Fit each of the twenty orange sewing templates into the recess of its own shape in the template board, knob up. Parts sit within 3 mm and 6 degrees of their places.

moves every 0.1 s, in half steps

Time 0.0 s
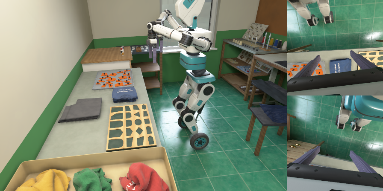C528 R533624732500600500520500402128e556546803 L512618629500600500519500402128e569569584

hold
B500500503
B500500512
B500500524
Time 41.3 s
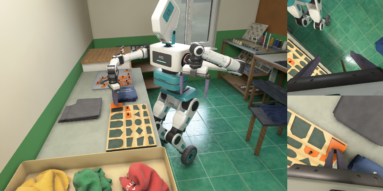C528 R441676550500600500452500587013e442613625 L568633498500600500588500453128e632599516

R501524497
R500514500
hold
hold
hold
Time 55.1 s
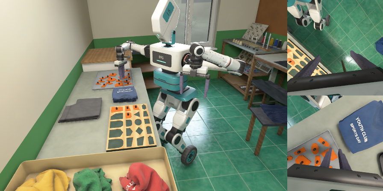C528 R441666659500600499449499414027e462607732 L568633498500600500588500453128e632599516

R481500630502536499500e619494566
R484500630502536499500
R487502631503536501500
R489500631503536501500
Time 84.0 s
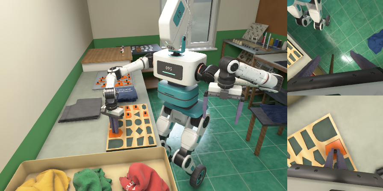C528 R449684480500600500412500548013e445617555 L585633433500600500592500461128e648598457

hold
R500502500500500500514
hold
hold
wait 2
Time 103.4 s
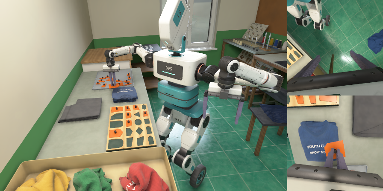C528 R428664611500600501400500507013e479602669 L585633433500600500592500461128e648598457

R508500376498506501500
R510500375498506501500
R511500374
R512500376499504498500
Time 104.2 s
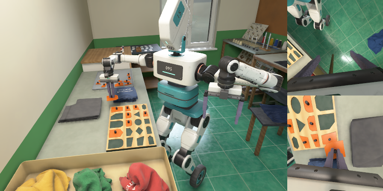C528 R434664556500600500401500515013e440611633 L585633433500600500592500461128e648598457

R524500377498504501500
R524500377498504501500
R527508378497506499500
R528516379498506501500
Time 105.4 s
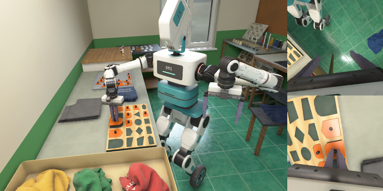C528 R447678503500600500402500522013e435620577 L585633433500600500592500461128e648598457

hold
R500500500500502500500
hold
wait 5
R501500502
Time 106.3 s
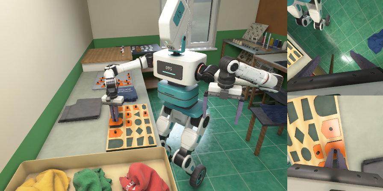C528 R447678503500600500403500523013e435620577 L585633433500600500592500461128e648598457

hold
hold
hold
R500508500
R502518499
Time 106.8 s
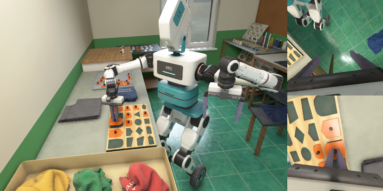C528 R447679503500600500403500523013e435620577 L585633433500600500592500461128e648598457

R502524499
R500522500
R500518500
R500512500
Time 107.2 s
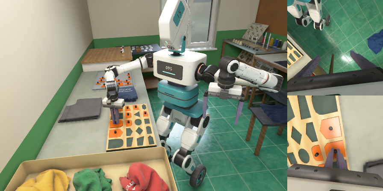C528 R447684503500600500403500523013e435622577 L585633433500600500592500461128e648598457

hold
hold
R500500500500498500514
hold
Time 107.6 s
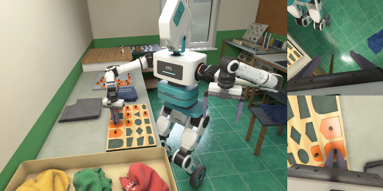C528 R447684503500600500402500522013e435622577 L585633433500600500592500461128e648598457

hold
hold
hold
hold
R500498500
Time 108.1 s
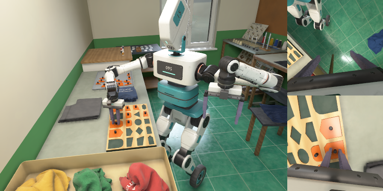C528 R447684503500600500402500522027e435622577 L585633433500600500592500461128e648598457

R501488502
R500474504
R497456521
R495442545e485466538
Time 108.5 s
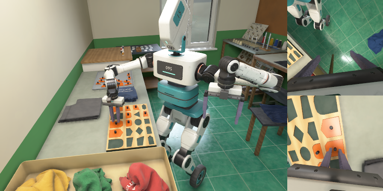C528 R447679505500600500402500522027e434620579 L585633433500600500592500461128e648598457

R492438573e482468571
R488444597
R488460615
R487478622
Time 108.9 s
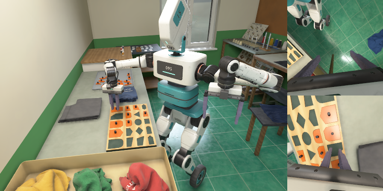C528 R445667525499600499402500522027e431614598 L585633433500600500592500461128e648598457

R486492625
R487498627
R487500627
R487502627
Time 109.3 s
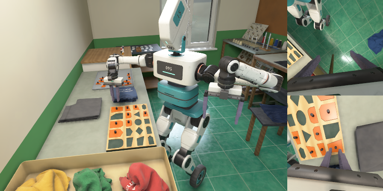C528 R442666552499600499402499522027e437612626 L585633433500600500592500461128e648598457

R489502626
R486502625
R486500625
R488500624e601474597
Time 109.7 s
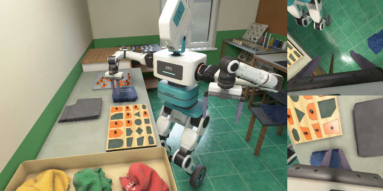C528 R439666579500600499402500522027e455605653 L585633433500600500592500461128e648598457

R488500624
R487500622
R486500625
R486500625
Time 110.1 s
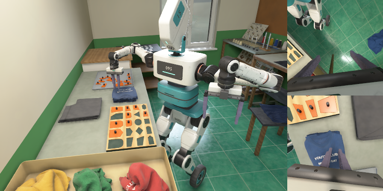C528 R436666606500600499402500522027e479600669 L585633433500600500592500461128e648598457

R486500625e590494529
R486500625e582500522
R488500624e566498512
R487500622e553498507
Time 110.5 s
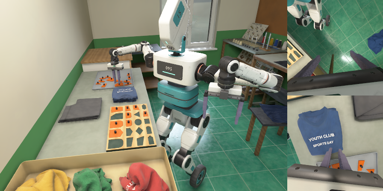C528 R434666634500600499402500522027e497600674 L585633433500600500592500461128e648599457

R485500623e540500505
R486502625e530502503
R486508625e519504502
R487518622e507506501
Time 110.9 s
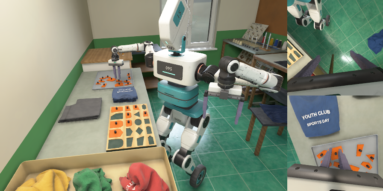C528 R431667661500600499402500522027e505600675 L585633433500600500592500461128e648598457

R486530616e498510501
R487540609e485516501
R487544591
R490544570
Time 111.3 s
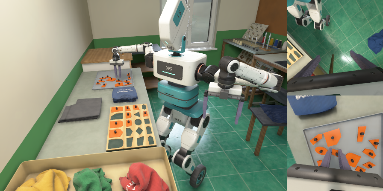C528 R429675684500600499402501522027e503603675 L585633433500600500592500461128e648598457

R492534546503500501500
R493524526
R495512512
R499504503
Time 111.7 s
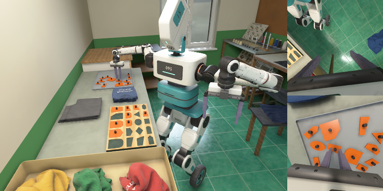C528 R428680691500600499402500522027e500605675 L585633433500600500592500461128e648598457

hold
hold
R500508500
R500518500
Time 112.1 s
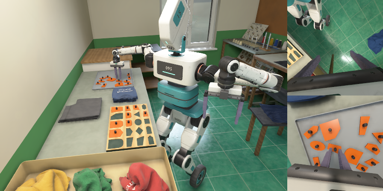C528 R428681691500600500402500522027e500605675 L585633433500600500592500461128e648598457

R497522499
R499520498
R500516500
R500510500500500500480
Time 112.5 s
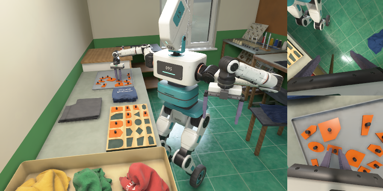C528 R428685691500600500402500522027e500607675 L585633433500600500592500461128e648598457

hold
hold
R500500500
hold
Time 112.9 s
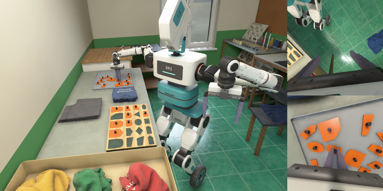C528 R428686691500600500402500522013e500607675 L585633433500600500592500461128e648598457

hold
R500498500
R500488500
R501474497e503500501
R502456486500502500500
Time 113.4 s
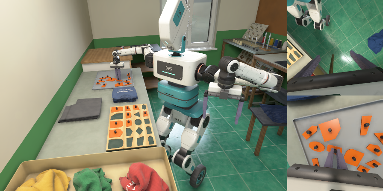C528 R428682690500600500403500522013e500606675 L585633433500600500592500461128e648598457

R502440468500506500500
R505432437500508500500
R506436408500512500500
R509448386499516498500e511482499
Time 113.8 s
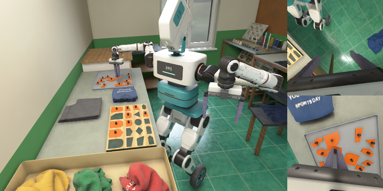C528 R429668675500600501405499530013e504600675 L585633433500600500592500461128e648598457

R511462374497516499500e502490499
R513480369497518499500e490492498
R514494366497518499500e479494497
R516500365497518499500e467498496
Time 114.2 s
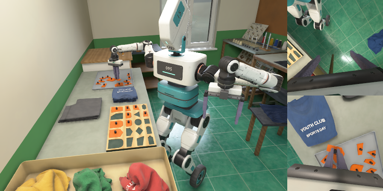C528 R432664647500600501409499542013e502598674 L585633433500600500592500461128e648598457

R517500367497518499500e458502496
R519500366497518499500
R520502365497518499500
R521502367497518499500
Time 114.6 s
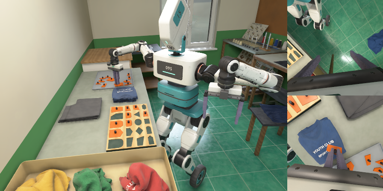C528 R436664618500600501416499554013e490598672 L585633433500600500592500461128e648598457

R524500368497518499500e407512470
R526500367497518499500e394522456
R528500368498518501500
R529500370498518501500
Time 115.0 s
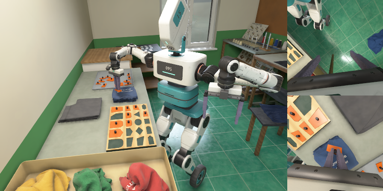C528 R442664590499600501424499565013e467601663 L585633433500600500592500461128e648598457

R532500370497518499500
R532500370499518498500
R533500372500518500500
R535500371498518501500e418534360
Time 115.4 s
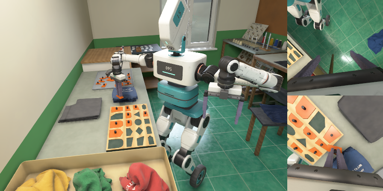C528 R449664562500600501433499574013e443611638 L584633433500600500592500461128e648598457

R537500372498518501500
R540500373497518499500
R542502372497518499500e472514353
R545500373498518501500e486492358
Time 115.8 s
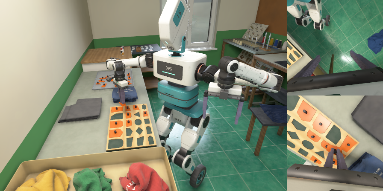C528 R457664534500600501444499583013e432615606 L584633433500600500592500461128e648598457

R545498373498518501500e500482364
R545498375497518499500e512468371
R545502375497518499500e524474377
R548500376496518502500e535484380
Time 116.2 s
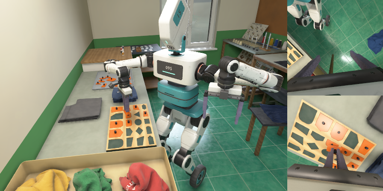C528 R467664507500600501456499590013e434610576 L585633433500600500592500461128e648598457

R550502375496518502500
R551508377497518499500
R552514379497518499500
R550528384496516500500
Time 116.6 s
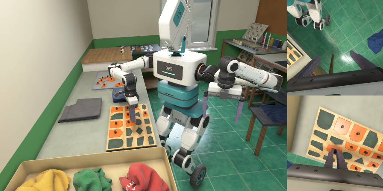C528 R479666481500600501468499595013e447609551 L585633433500600500592500461128e648598457

R547540392496516502500
R540546409496514502500
R530544430496510500500
R519536453497506499500
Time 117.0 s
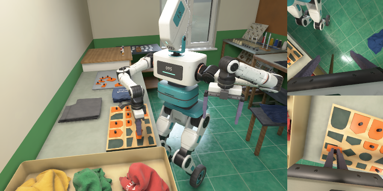C528 R487676463500600501477499597013e463612535 L585633433500600500592500461128e648598457

R511526472497504499500
R503514487
R498506496
R497502499
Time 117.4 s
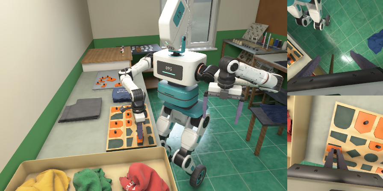C528 R488678461500600500478500598013e467613533 L585633433500600500592500461128e648598457

hold
hold
R500510500
R500518500
R500522500
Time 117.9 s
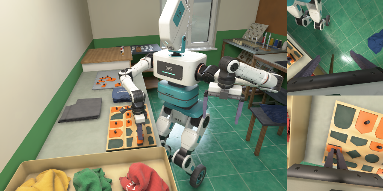C528 R488680460500600500478500598013e467614533 L585633433500600500592500461128e648598457

R500522500
R502518499
R501510497
R500504500
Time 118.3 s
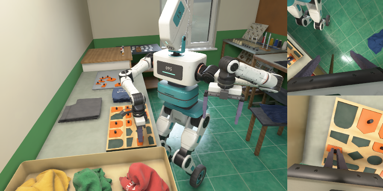C528 R488684460500600500478500598013e467616533 L585633433500600500592500461128e648598457

hold
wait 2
R500500500500500500514
hold
hold
